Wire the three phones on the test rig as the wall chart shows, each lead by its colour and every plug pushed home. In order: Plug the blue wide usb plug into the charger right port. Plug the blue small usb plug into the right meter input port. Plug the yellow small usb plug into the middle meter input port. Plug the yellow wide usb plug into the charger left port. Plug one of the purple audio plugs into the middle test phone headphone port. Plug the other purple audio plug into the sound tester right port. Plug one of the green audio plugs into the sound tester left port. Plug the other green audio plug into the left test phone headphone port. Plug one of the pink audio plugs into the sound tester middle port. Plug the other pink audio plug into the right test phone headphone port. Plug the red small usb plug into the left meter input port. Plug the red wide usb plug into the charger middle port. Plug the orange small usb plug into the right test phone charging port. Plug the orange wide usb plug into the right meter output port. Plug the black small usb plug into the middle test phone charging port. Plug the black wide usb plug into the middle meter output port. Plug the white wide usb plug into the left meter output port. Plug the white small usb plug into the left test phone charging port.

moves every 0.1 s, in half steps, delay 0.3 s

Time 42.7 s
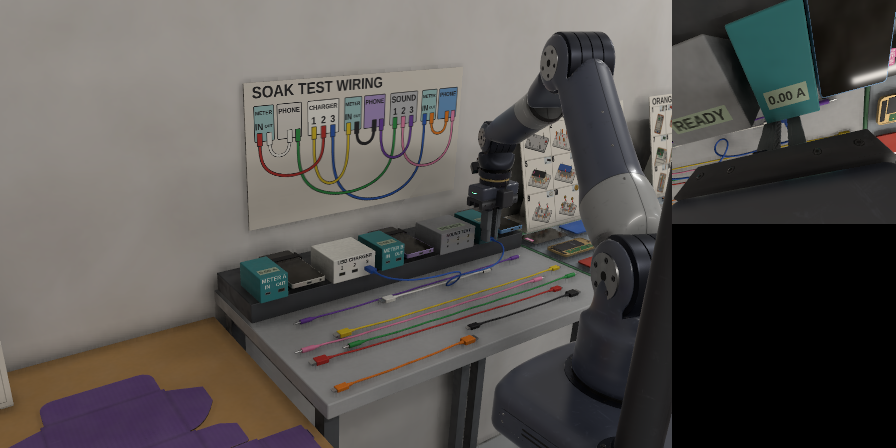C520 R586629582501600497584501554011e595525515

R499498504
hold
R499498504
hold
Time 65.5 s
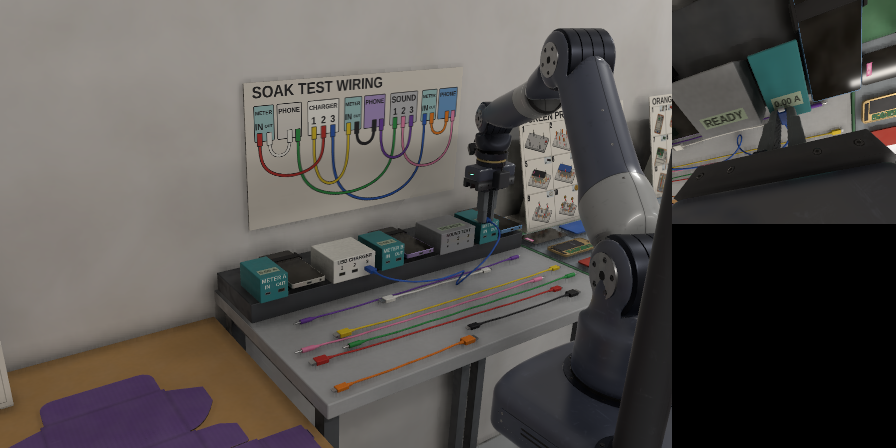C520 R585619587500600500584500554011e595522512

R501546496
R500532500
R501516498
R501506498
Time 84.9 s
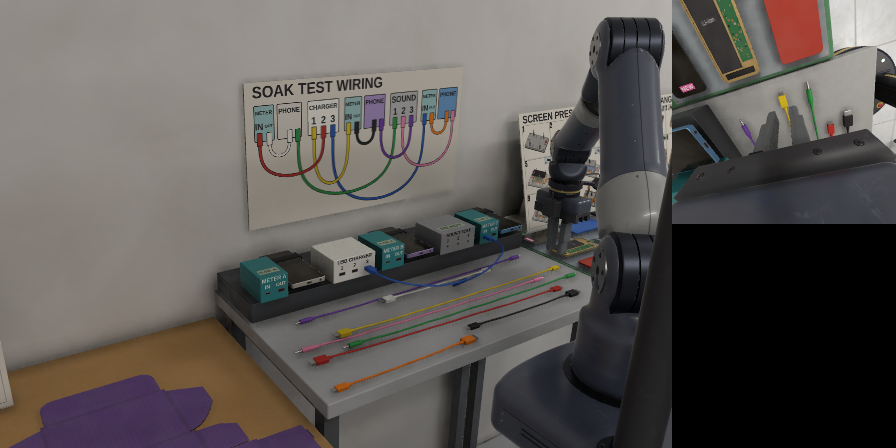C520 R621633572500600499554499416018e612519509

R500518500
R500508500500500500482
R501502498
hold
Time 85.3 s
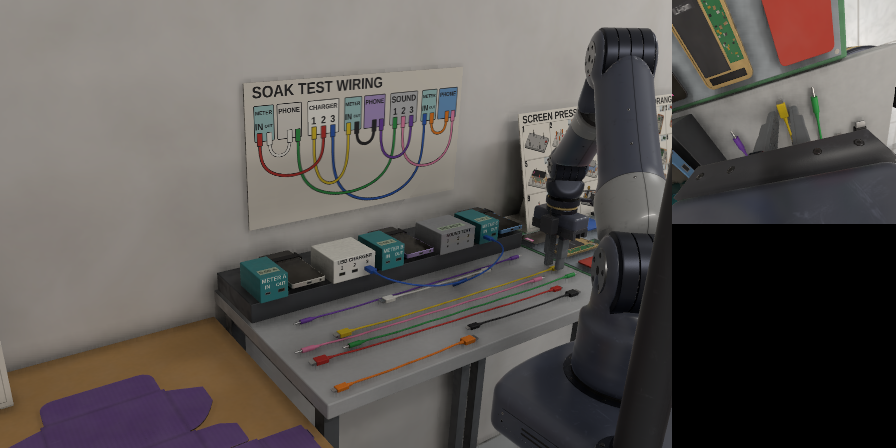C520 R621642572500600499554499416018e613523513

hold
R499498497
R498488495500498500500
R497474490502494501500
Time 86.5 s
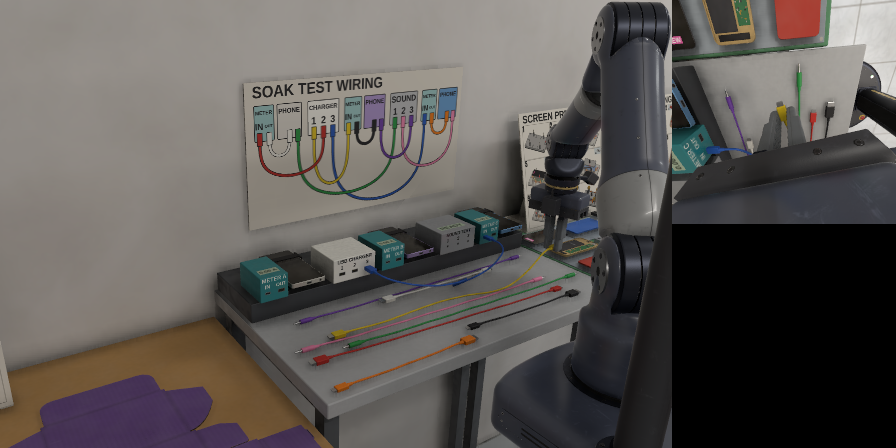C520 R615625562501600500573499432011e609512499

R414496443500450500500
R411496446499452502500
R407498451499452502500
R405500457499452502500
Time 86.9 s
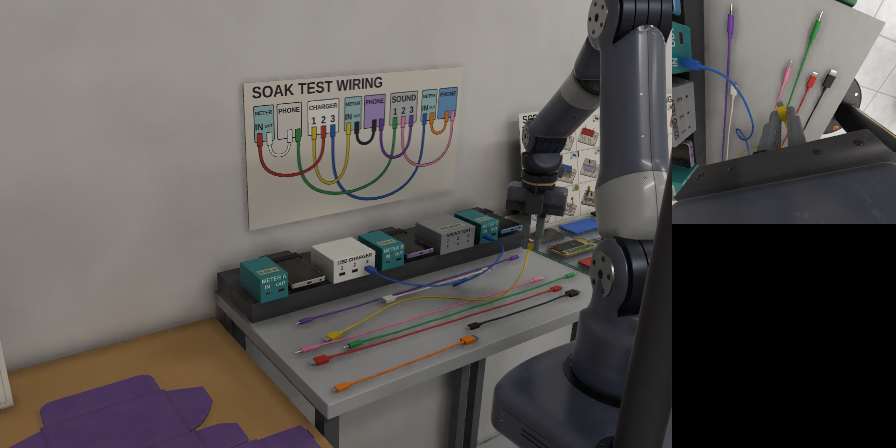C520 R597621548501600500593499464011e602505487

R402500466499452502500
R397502473499454502500
R396504483499458502500
R397504492499462502500
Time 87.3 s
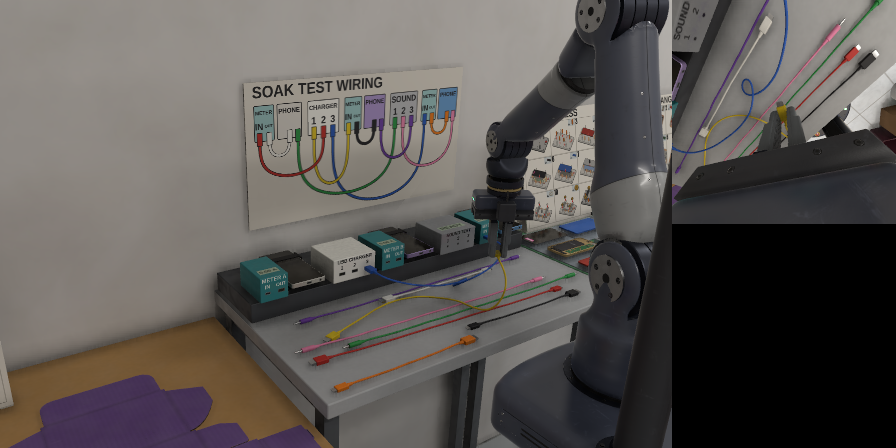C520 R577621538501600500600499501011e595503480

R396506496499462502500
R401508500499464502500
R418512510500472500500
R438518519500482500500
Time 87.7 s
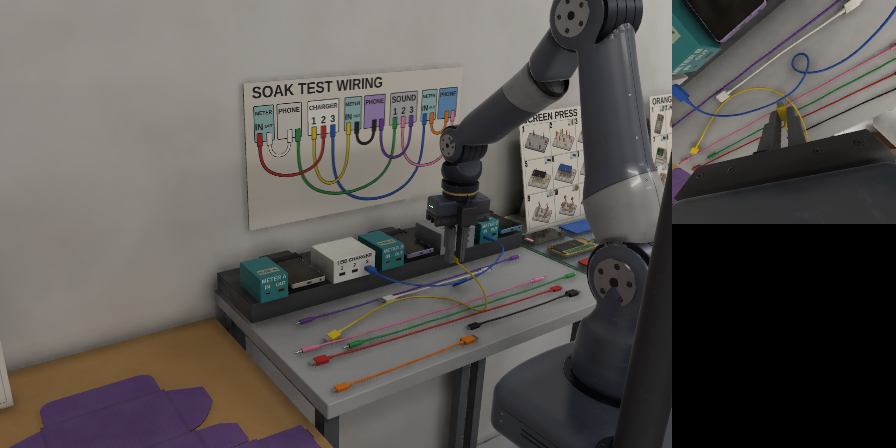C520 R554621534501600500594499533011e586505481

R457522527499490502500
R470524532
R479520529
R488514521
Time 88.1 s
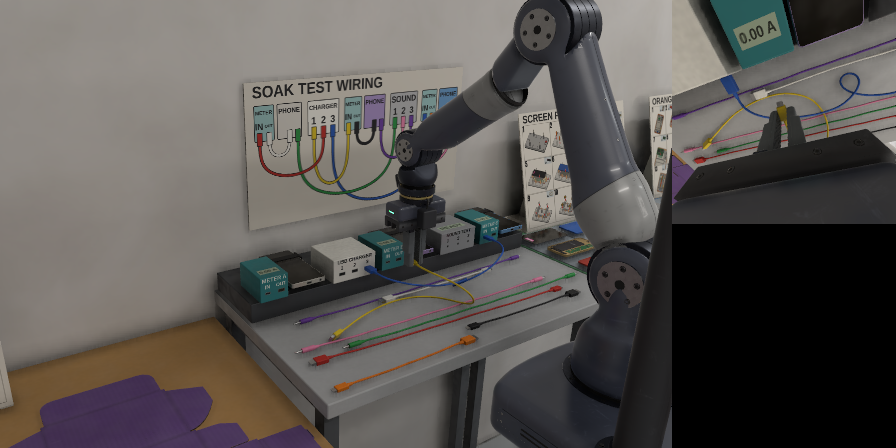C520 R536624536501600500585499553011e575510486

R494506511
R499502504
hold
hold
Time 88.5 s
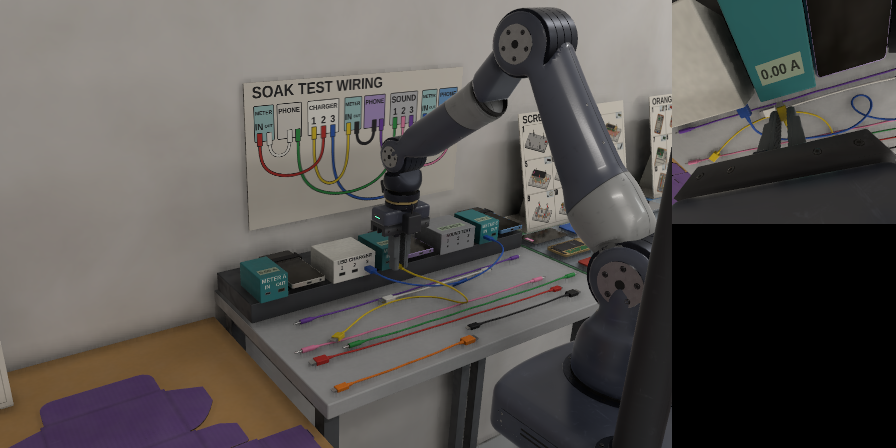C520 R531628542501600499584500554011e571515492

R498498506
R496500511
R493500514
R493500514
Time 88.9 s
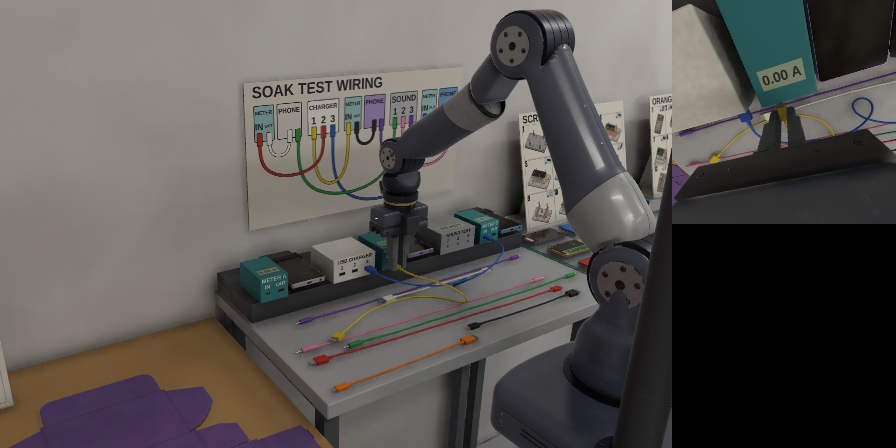C520 R530629542500600500584500554011e570516493

R493498514502500501500
R492498516
R493498514
hold
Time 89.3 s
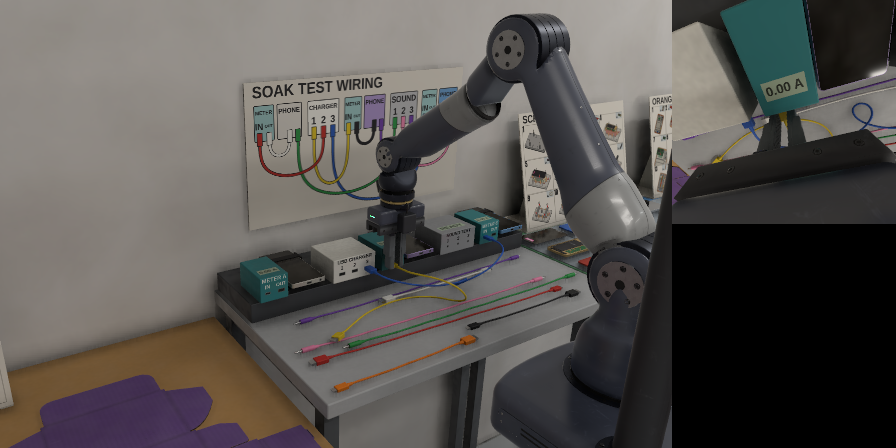C520 R529629545501600499584500554011e569517494

R497498508
R499498504
R500498500
R503498499
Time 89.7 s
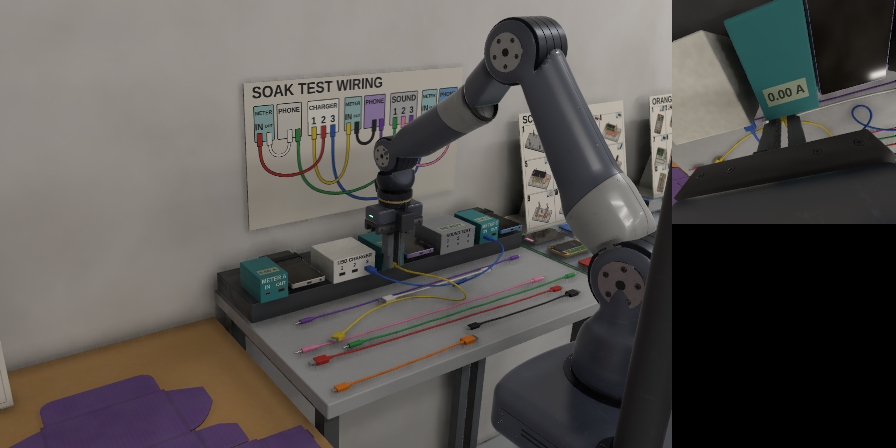C520 R528629546501600499584500554011e569518495

hold
R503498499
hold
hold
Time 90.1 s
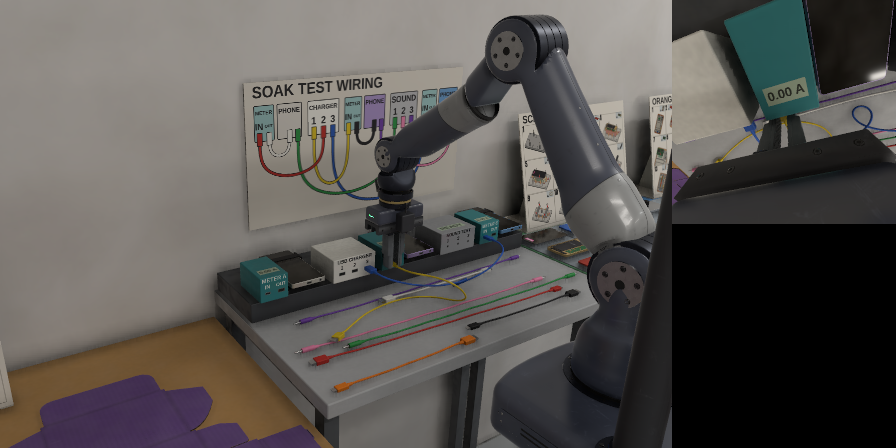C520 R528629546501600500584500554011e569518495

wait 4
R504498499500500500515
R504498499500500500505
hold
R501498498
R501492496
R503480497
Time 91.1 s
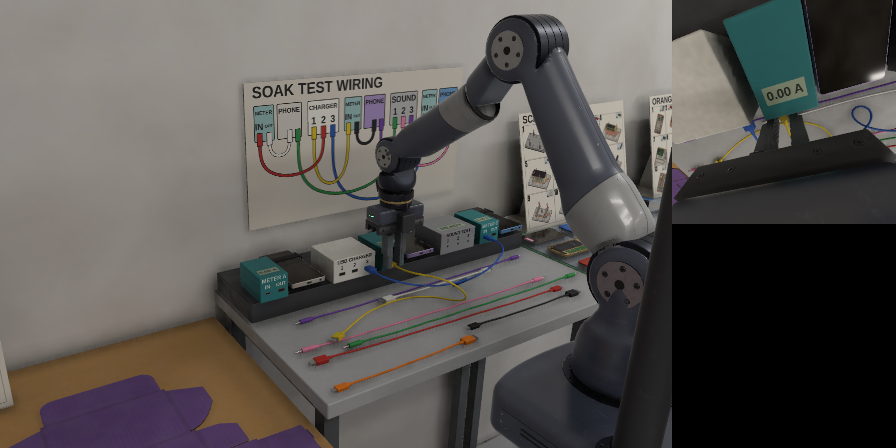C520 R529629546500600500584500554016e569517495

R500464487500492500524
R492448474500476500500
R483450458500458500500
R472472446500440500500
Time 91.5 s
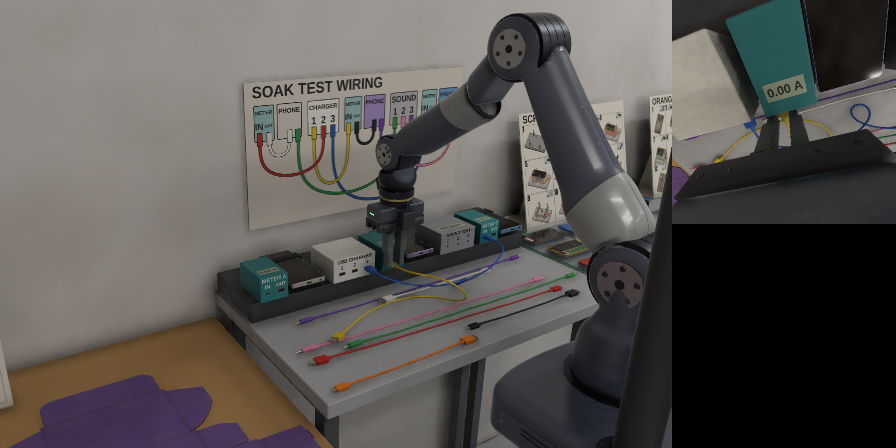C520 R529627545501600500584499554016e570516494

R466490440500432500500
R465496437500430500500
R466498438500430500500
R465498437500428500500
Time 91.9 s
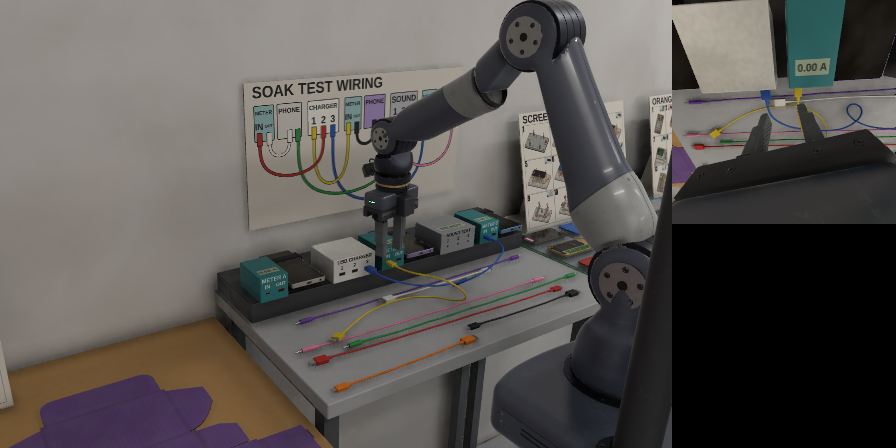C520 R525618537501600500564499577040e571512486

R465498437498428499500
R464498439498430499500
R466498440499430502500
R466496438499430502500
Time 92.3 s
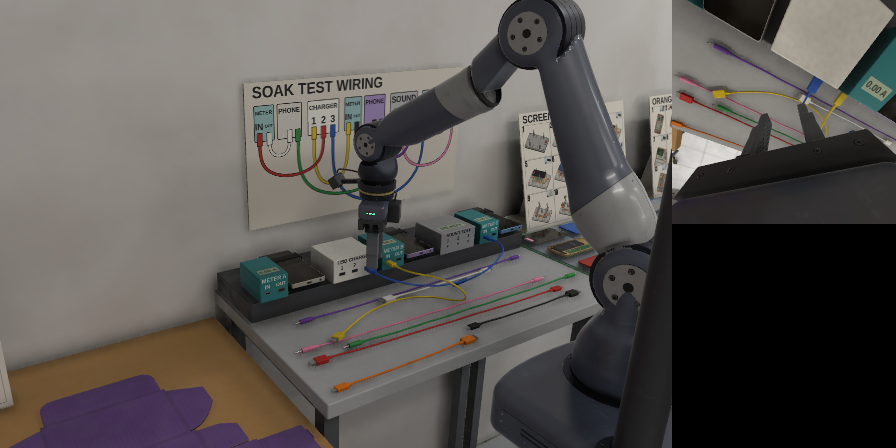C520 R516618523501600501515499599040e569510480

R465498437500428500500
R464502439500430500500
R469512443500436500500
R475530451500444500500
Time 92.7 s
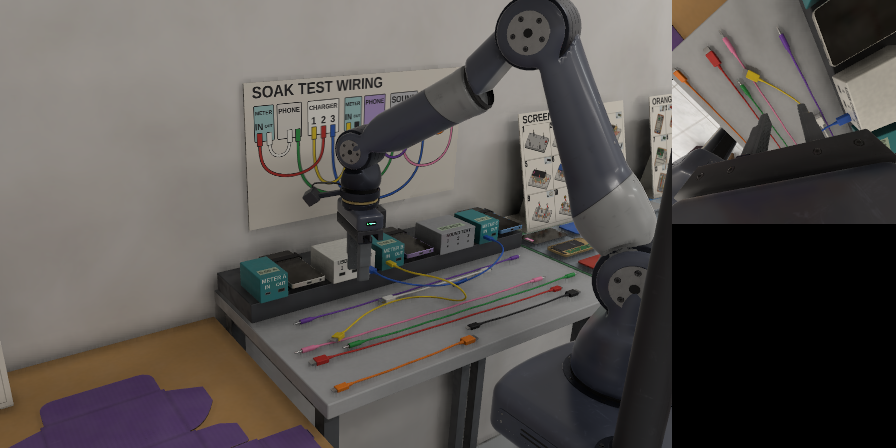C520 R508618510500600501462500592040e566510474

R482538466497462501500
R493532485497482501500
R499520496
R502510501
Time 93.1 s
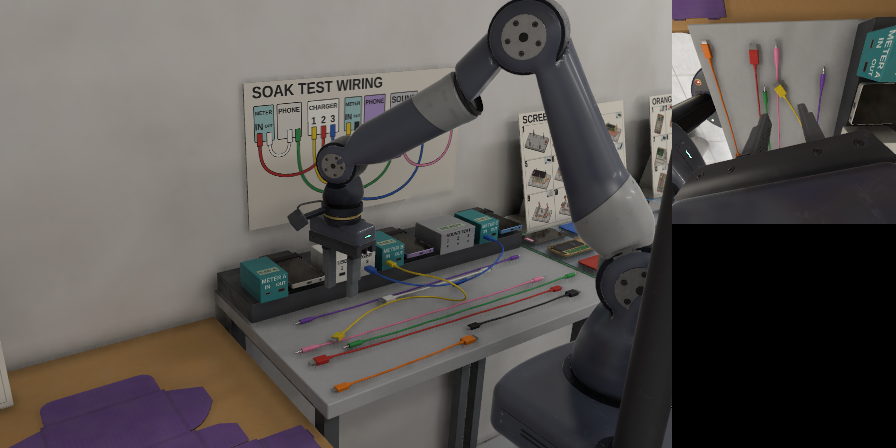C520 R501621498501600501423500563040e561511470

hold
hold
hold
hold
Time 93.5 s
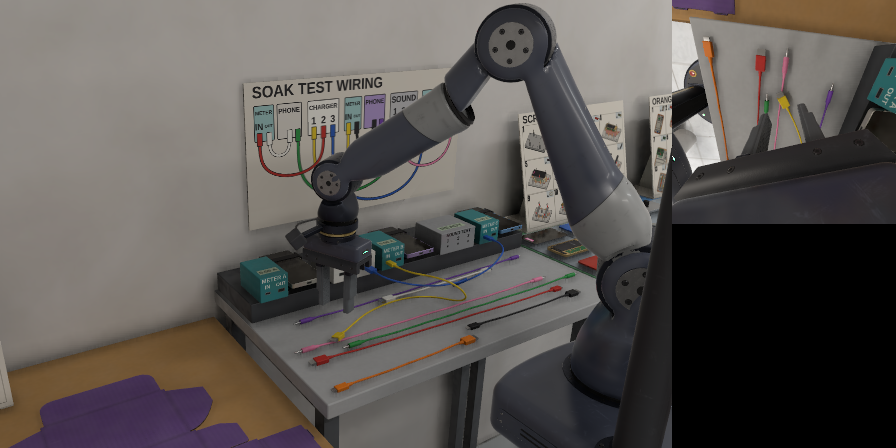C520 R499626496500600500418500557040e558513470

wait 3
R504508501500496500482
R505520504500492500500
R506536506500488500500
R508548507500484500500
R507548504500486500500
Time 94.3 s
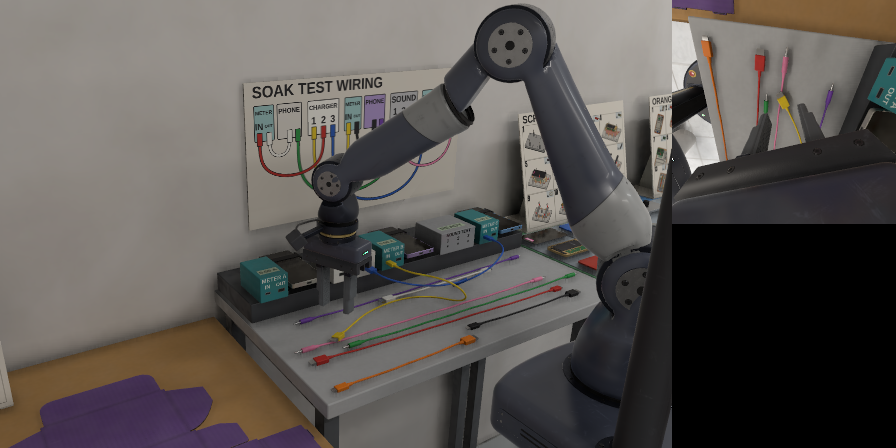C520 R499627496500600500417500556037e558513471

R506540502502492501500
R504530499
R503520499500500500478
R502510501
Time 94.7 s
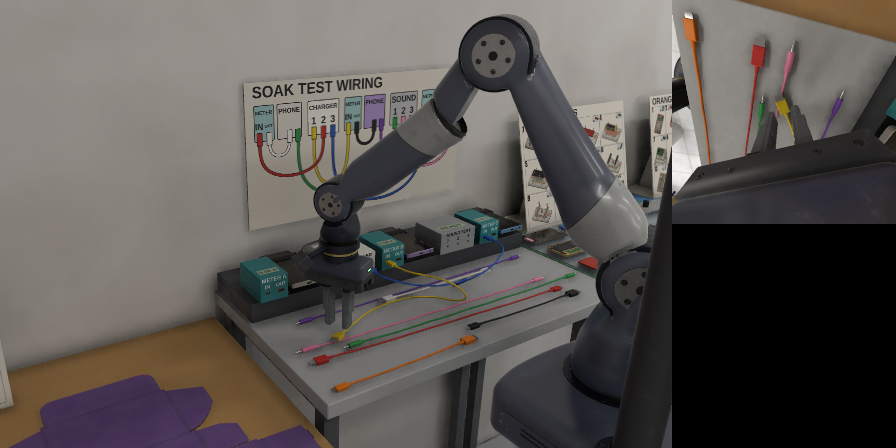C520 R500637497501600500412501547022e553517473

hold
hold
hold
hold
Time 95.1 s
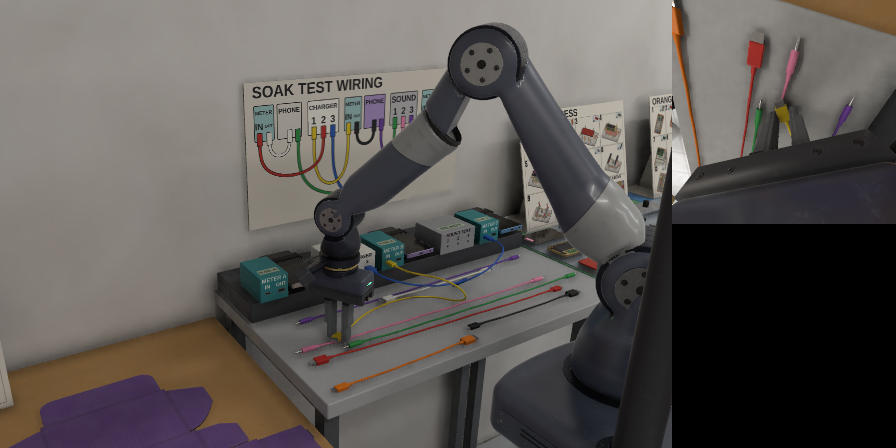C520 R500642497501600500411501546016e550520474

R502486501499504502507
R504468501499512502500
R510442508500526500500
R516422514501542498500
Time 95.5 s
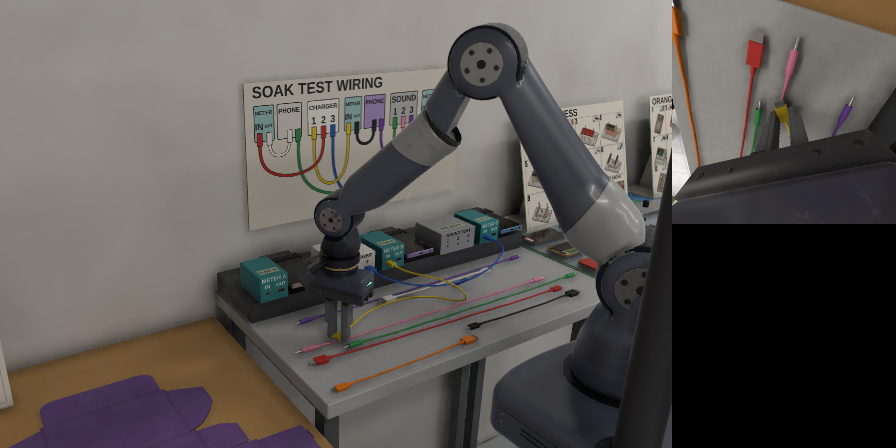C520 R500642497501600500411501546015e550520474

R526424528500558500500
R532440541500568500500
R540458550500572500507
R542472555500572500500
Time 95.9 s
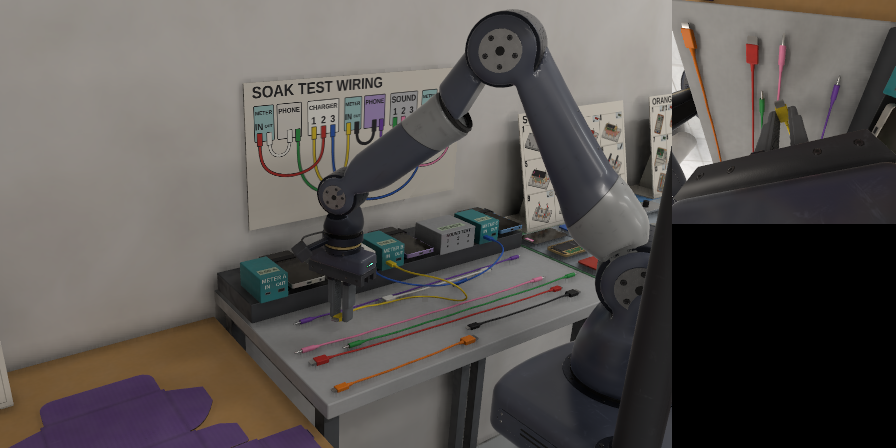C520 R502630499500600500422500563015e557514472

R544482557500572500500
R543488559500572500500
R544490557500572500500
R546488558500572500500
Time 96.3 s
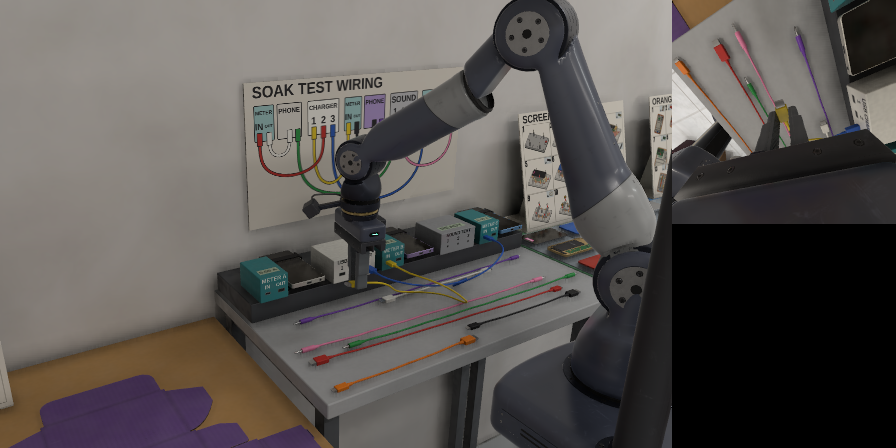C520 R510621509500600500465500594016e566510474

R546488558501572498500
R544490557501572498500
R545490560500572500500
R542488561500570500500
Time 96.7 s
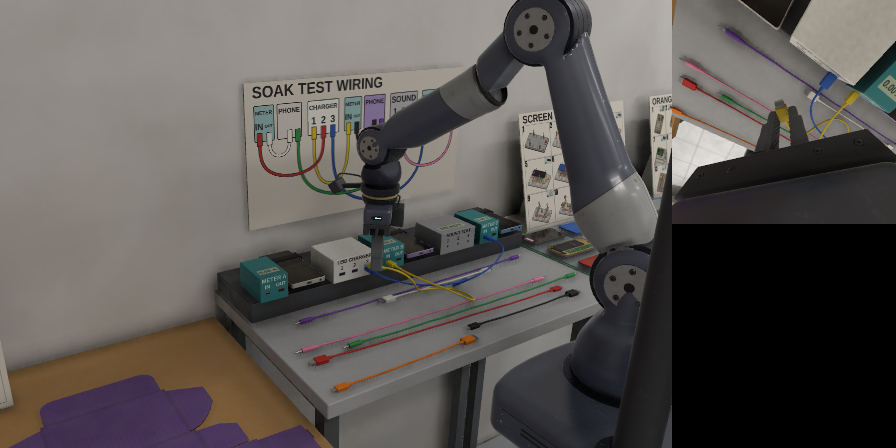C520 R520618522500600500520500598016e571509479

R528492567500562500500
R511496573502552501500
R489502570500530500500
R475508561500510500500
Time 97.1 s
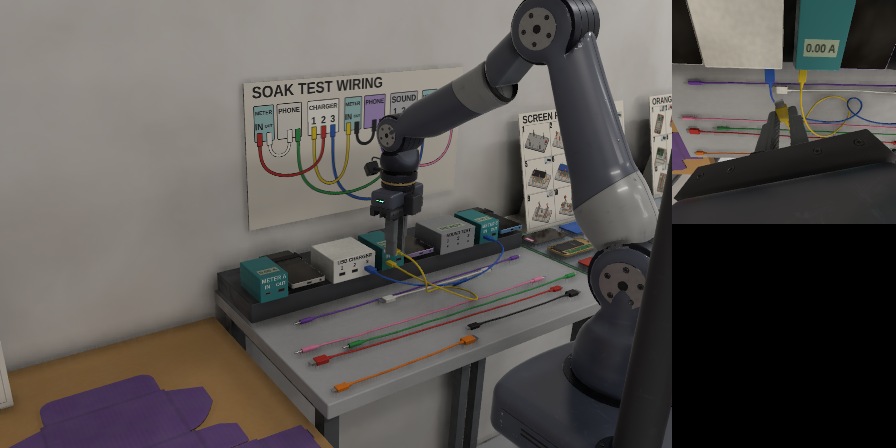C520 R529616535500600500568500573016e575509484

R479518537
R490522516
R497518503
R500508500502500501500
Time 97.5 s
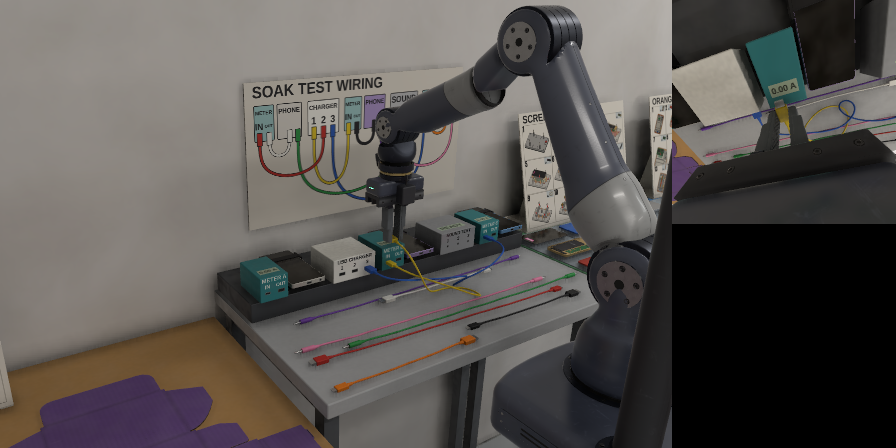C520 R527616550500600499584500554016e572515493

R503506499
R503508499
hold
hold
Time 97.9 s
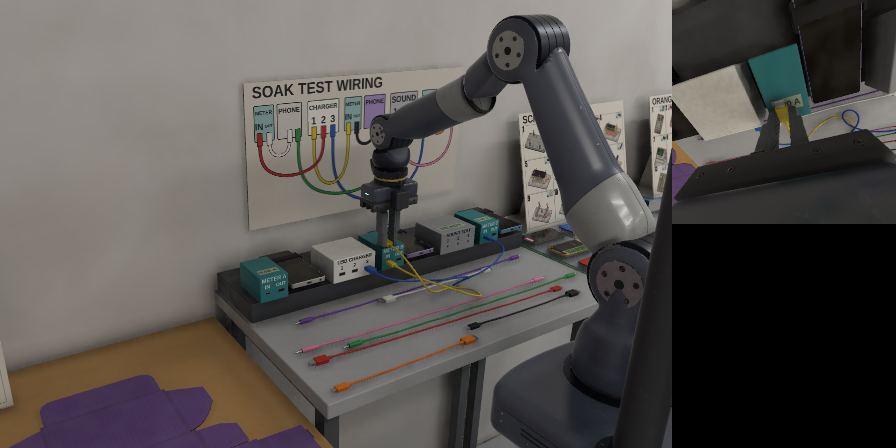C520 R526620552500600500584500554016e570518495

hold
R503504499500500500490
R501502498
R499492496
